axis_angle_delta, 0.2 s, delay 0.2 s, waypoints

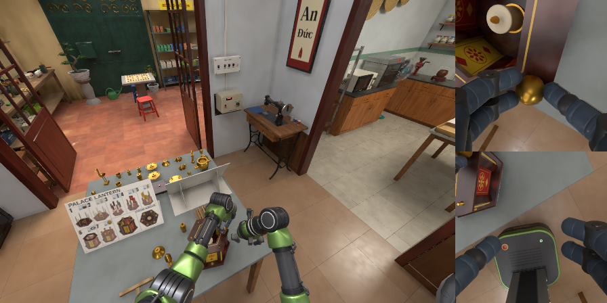R 463 -129 1096, 17 -2 -99, -9 -100 0, 53, tips 0 -36 145, 12 35 146, -12 34 146. L 589 -48 986, -14 16 -98, 66 -72 -21, 19, tips 0 19 146, 12 -17 147, -12 -17 147. Base. Head -6 38. Camera 120 -11 1841, 78 -9 -62, -11 -99 0

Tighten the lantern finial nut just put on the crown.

right position: 0.0 0.0 0.0; rotation: -0.97 -0.23 0.02 0.1; gripper: 5.3; index: 0.0 0.0 0.0; middle: 0.0 0.0 0.0
left position: -0.2 -0.1 -0.1; rotation: 0.00 0.00 -1.00 49.4; gripper: 0.1; thumb: 0.0 -1.5 -0.6; index: 0.0 1.0 -0.4; middle: 0.0 1.1 -0.4
base: 0.0 0.1 0.0
